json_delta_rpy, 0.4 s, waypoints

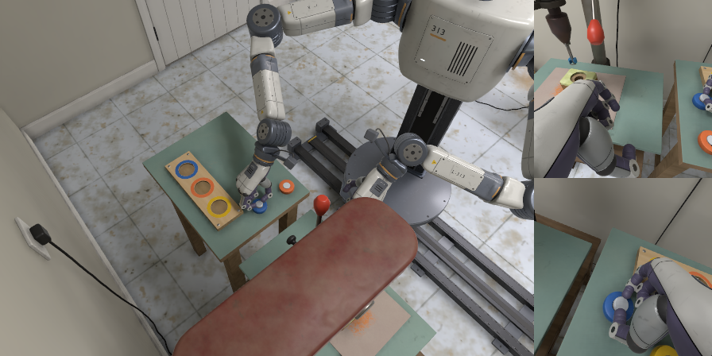R 657 -249 735, 8 26 -96, 93 -36 -2, 8, tips 18 30 107, 18 62 108, 7 45 63, -10 43 56, -22 42 51. L 557 -50 812, 15 -55 -82, -97 -26 0, 33, tips 15 -14 109, 16 -80 109, 6 -44 74, -10 -40 66, -22 -40 59. Base. Camera 1076 112 1734, -43 -33 -84, -58 81 -3

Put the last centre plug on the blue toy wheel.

{"right": {"position": {"x": -1.0, "y": -4.1, "z": -3.6}, "rotation": {"roll": -10.6, "pitch": 5.0, "yaw": -0.5}, "grip": 0.00, "thumb": {"thumb_x": -1.0, "thumb_y": 6.0, "thumb_z": -4.0}, "index": {"index_x": 1.4, "index_y": -7.6, "index_z": -3.6}, "middle": {"middle_x": 0.0, "middle_y": -0.5, "middle_z": 0.6}, "ring": {"ring_x": -0.1, "ring_y": 0.2, "ring_z": -0.1}, "little": {"little_x": 0.4, "little_y": 0.0, "little_z": -0.1}}, "left": {"position": {"x": 0.1, "y": 0.1, "z": -0.1}, "grip": 0.35, "thumb": {"thumb_x": 0.7, "thumb_y": 0.1, "thumb_z": -0.3}, "middle": {"middle_x": 0.0, "middle_y": 0.0, "middle_z": 0.1}, "ring": {"ring_x": 0.0, "ring_y": 0.1, "ring_z": -0.1}, "little": {"little_x": 0.2, "little_y": 0.0, "little_z": 0.1}}}
